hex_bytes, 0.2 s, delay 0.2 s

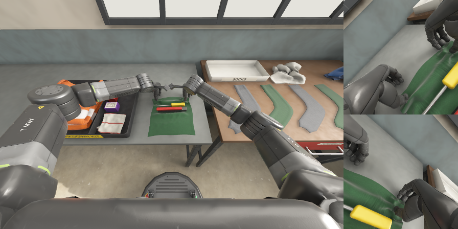R 87 545 516, 0 100 0, 1 0 100, 21, tips 15 28 124, 21 64 125, 4 65 125, -13 60 122, -28 61 109. L -90 541 522, 0 100 1, -20 2 -98, 32, tips 15 -23 125, 21 -70 125, 4 -70 125, -13 -71 122, -27 -73 109. Base. Head 0 52. Camera 560, 0 82 57, 100 0 0

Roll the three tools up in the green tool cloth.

7FD7ED7FC800800800FDB8118F87BF7F37847E78007B17F3800800800800800800800800800800800800AA7800800800800800800800800800800800800800800800800800800800800
